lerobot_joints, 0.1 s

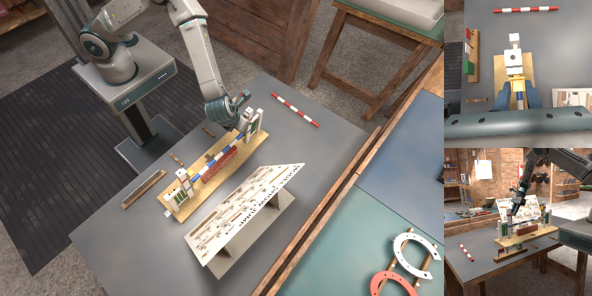R joints -31 51 -38 95 -109 -65 48, 618 166 963, -1 51 -86, 100 0 -1, 25. Torso joints 609. Base. Camera 933 -243 1686, -36 34 -87, 73 69 -3
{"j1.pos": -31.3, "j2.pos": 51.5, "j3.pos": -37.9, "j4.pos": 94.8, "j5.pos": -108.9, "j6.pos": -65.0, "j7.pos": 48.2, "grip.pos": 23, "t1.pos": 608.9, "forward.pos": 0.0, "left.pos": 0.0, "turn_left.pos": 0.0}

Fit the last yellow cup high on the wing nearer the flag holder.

{"j1.pos": -31.3, "j2.pos": 51.3, "j3.pos": -37.9, "j4.pos": 95.2, "j5.pos": -108.7, "j6.pos": -64.8, "j7.pos": 48.4, "grip.pos": 40, "t1.pos": 608.9, "forward.pos": -0.2, "left.pos": 0.0, "turn_left.pos": 0.0}
